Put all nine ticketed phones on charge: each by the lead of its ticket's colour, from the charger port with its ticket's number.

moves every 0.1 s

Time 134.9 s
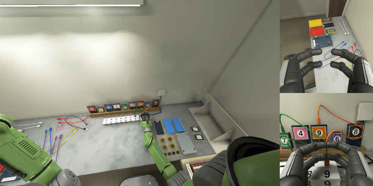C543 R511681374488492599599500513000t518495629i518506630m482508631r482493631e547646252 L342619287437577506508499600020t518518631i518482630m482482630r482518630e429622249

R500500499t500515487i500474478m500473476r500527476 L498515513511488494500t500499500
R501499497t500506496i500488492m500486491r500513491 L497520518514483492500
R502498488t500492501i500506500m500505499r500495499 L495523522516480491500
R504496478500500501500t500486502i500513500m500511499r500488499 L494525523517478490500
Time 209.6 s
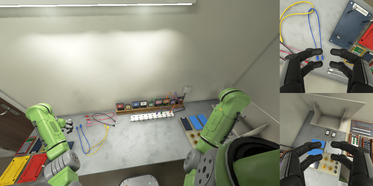C543 R633620333558577526541500409021t518482631i518518631m482518631r482482631e558617267 L368664320499600500416499446017t519516630i518484630m482484630r482516630e417625266

hold
hold
hold
hold
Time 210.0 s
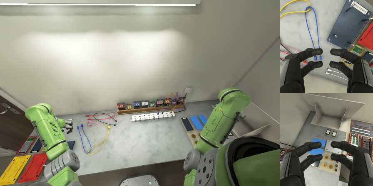C543 R634618333559576526541499409021t518482631i518518631m482518631r482482631e562617267 L370665320500600500416500446017t519516630i518484630m482484630r482516630e421625267

hold
L502505505
L499514513
L497524522
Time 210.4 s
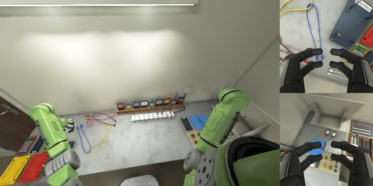C543 R634619333559577526541500409021t518482631i518518631m482518631r482482631e560617267 L369667323500600500416500446017t519516630i518484630m482484630r482516630e418626268

L496530528
L497531529
L499526526
L500519520
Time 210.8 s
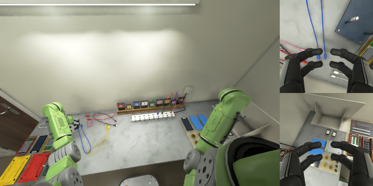C543 R634619333559577526541499409021t518482631i518518631m482518631r482482631e561617267 L369680334501600499416500446017t519516630i518484630m482484630r482516630e417627275

L500513513
L500507506
L500502501501500501500
hold
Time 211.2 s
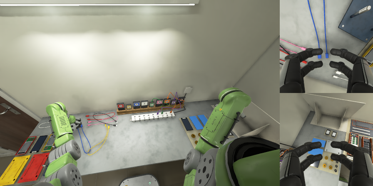C543 R634619333559577526541500409021t518482631i518518631m482518631r482482631e561617267 L368683338500600500416499446017t519516630i518484630m482484630r482516630e416626278

hold
L501507499501499500500t500498500i500502500m500502500r500498500
L500515499501497500500t500497499i500504498m500504498r500496498
L499521499500495500500t500499500i500502500m500502500r500499500
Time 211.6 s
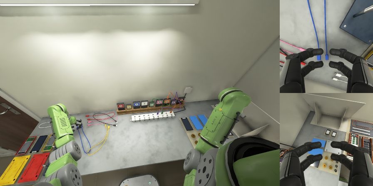C543 R634619333559577526541500409021t518482631i518518631m482518631r482482631e561617267 L368687338500600500417500445014t519515630i518485630m482485630r482515630e416627277

L499521500500495500500t500498499i500504498m500504498r500496498
L500520500501495500500t500500501i500499501m500499501r500501501
L500517499i500499501
L500515499501498500500
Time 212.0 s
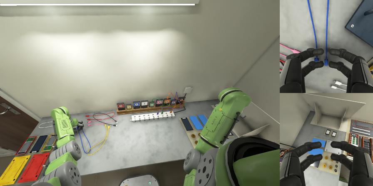C543 R634619333559577526541500409021t518482631i518518631m482518631r482482631e561617267 L368696338500600501420500439012t519514630i518486630m482486630r482514630e416628277

L500514499
L500512498
L500509499
L500506499
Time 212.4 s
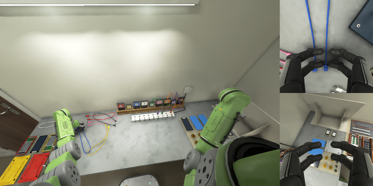C543 R634619333559577526541500409021t518482631i518518631m482518631r482482631e561617267 L368700338500600501421501439012t519514631i518486630m482486630r482514630e415628278

L501504499
L501503498
hold
Lt500501500m500499501
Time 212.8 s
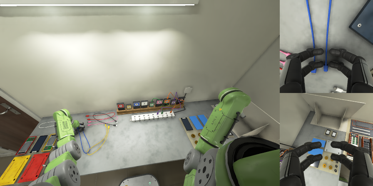C543 R634619333559577526541500409021t518482631i518518631m482518631r482482631e560617267 L367701339500600501421501439012t519514630i518486630m482486630r482514630e415628278

Lt500498500i500503500m500502501r500497500
Lt500495500i500505500m500504501r500495500
hold
Li500505500m500504500r500495500
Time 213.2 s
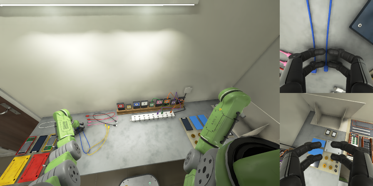C543 R634619333559577526541500409021t518482631i518518631m482518631r482482631e560617267 L367701339500600502421501439003t519509630i518490630m482489631r482510630e415628278

Lt500497500i500505500m500505500r500495500
Lt500497500i500505500r500495500
Lt500497500i500505500m500505500r500495500
L500503498t500496500i500505500m500499500r500500499
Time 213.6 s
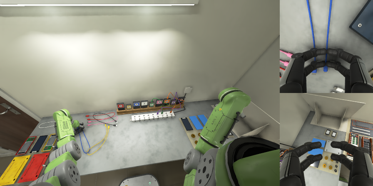C543 R634619333559577526541500409021t518482631i518518631m482518631r482482631e560617267 L367701339500600502421501439000t519508631i518493631m482491631r482507631e415628278

Li500506499
Lt500496497i500507496m500507496r500493496
hold
Li500508495r500492497
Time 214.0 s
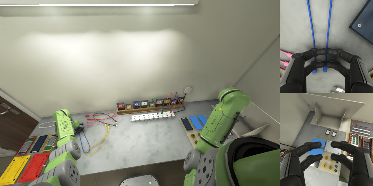C543 R634619333559577526541500409021t518482631i518518631m482518631r482482631e560617267 L367701339500600501421501439000t519507631i518494631m482491631r482506631e415628278

Lt500495497i500508495m500508496r500492496
Lt500495496i500509494m500509495r500491495
Lt500494496i500510494m500510495r500490495
L500503498i500511493m500511494r500490494
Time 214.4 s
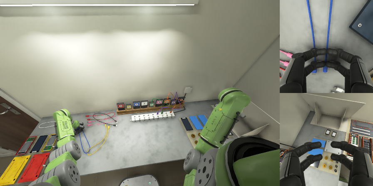C543 R634619333559577526541500409021t518482631i518518631m482518631r482482631e560617267 L367701339500600502421501439000t519507631i518494631m482491631r482506631e415628278

L500500498t500493496m500512494r500489494
L500497498t500492495i500512492m500513493r500488493
L500490499i500513491m500513492r500487492
L501483499t500491494i500514491m500514491r500486491
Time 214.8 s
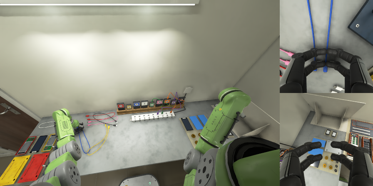C543 R634619333559577526541499409021t518482631i518518631m482518631r482482631e561617267 L368699338500600501421501439000t519507631i518494631m482491631r482506631e416628277

L501477498m500515491
L502474497501499500500i500515490m500515490r500485490
L501468497505492498500t499490493i500516489m500516489r500484489
L501463496511484496500m500517489r500483489
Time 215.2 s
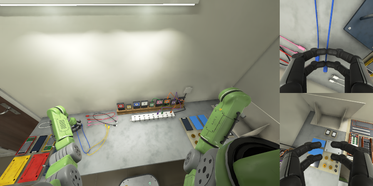C543 R634619333559577526541500409021t518482631i518518631m482518631r482482631e561617267 L368689338501600504423503436000t519507631i518494631m482491631r482506631e416629275

L502458495515478494500t500489492i500517488m500518488r500483488
L505455493517476493500t500488492i500518487r500482487
L509451492517475493500m500519487r500481487
L513450491516475493500t500487491i500519486m500520486r500480486
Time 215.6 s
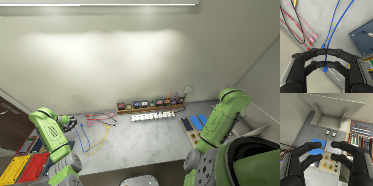C543 R634619333559577526541500409021t518482631i518518631m482518631r482482631e561617267 L371668336503595530453528416000t518507631i518494631m482491631r482506631e419633266

L519448490516475494500i500520485r500480485
L524447488516475494500t500487490i500521484m500521485r500479484
L528447486516476495500t500486490m500522485r500478484
L531448486516477497500t500486489i500522483m500523483r500478483
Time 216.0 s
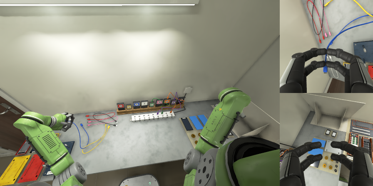C543 R634619333559577526541500409021t518482631i518518631m482518631r482482631e561617267 L380646332494586551485550414000t518507631i518494631m482491631r482506631e426637257

L533449485515478498500t500485489i500523482r500477482
L533449485513480498500t500485488m500524482
L532449486512481498500t500484488i500524481m500525481r500476481
L532449488512482498500i500525480r500475480
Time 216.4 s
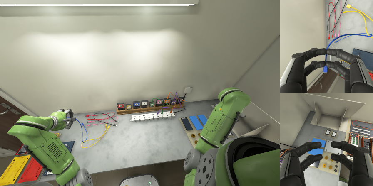C543 R634619333559577526541500409021t518482631i518518631m482518631r482482631e560617267 L393625327479575562510565425000t518507631i518494631m482491631r482506631e435639252

L532449489511482497500t500483487i500525479m500526480r500475479
L532448490511483497500i500526478m500527479r500474478
L532448491511485497500t500483486i500527478r500473478
L532448490512486498500t500482486i500527477m500528478r500473477
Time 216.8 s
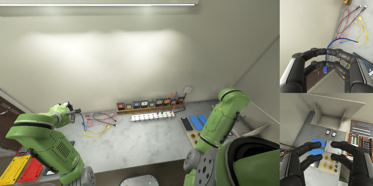C543 R634619333559577526541500409021t518482631i518518631m482518631r482482631e560617267 L406604323467566567528575440000t518507631i518494631m482491631r482506631e440634253

L531448490513487498500t500482485i500528476m500528477r500472476
L530448490514489497500t500481484i500528475m500529476
L529447490515492497500i500529474m500529475r500471474
L527449490515494497500t500480484m500530475
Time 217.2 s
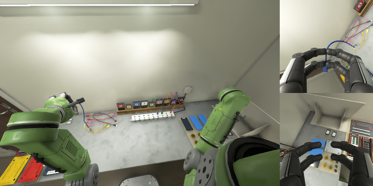C543 R634619334559577526541500409021t518482631i518518631m482518631r482482631e560617267 L418582320458553574538584461000t518506631i518494631m482491631r482506631e446625256

L525455492514497498500t500480483i500530473m500530474r500470473
L521463494512499499500i500530472m500531473r500469472
L515473496508501500500t500479482i500531471m500531472r500469471
L510481497506501500500i500531470m500532471
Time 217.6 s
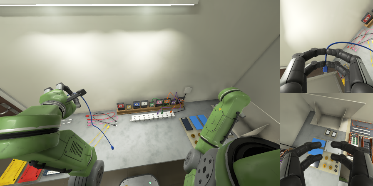C543 R634619334559577526541500409021t518482631i518518631m482518631r482482631e560617267 L426568318458543580540588474000t518506631i518494631m482491631r482506631e451618260

L504490498t500478481i500532470r500468470
Li500532469m500533470r500468469
Lt500478480i500533468m500533469r500467468
Li500533467m500534468r500467467
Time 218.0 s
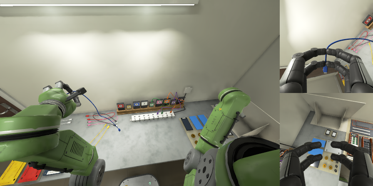C543 R634619334559577526541500409021t518482631i518518631m482518631r482482631e560617267 L427566318458541581540588476000t519506631i518494631m482491631r482506631e452617261

Lt500477479i500534466r500466466
Lm500535467
L499500498t500476478i500534465m500535466r500465465
Li500535464m500535465r500465464
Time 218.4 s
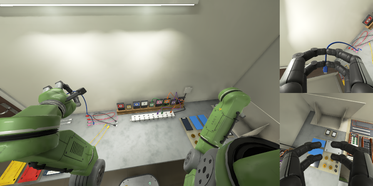C543 R634619334559577526541500409021t518482631i518518631m482518631r482482631e560617267 L427566318458541581540588476000t519506631i518494631m482491631r482506631e452617261

L498500498
hold
hold
hold
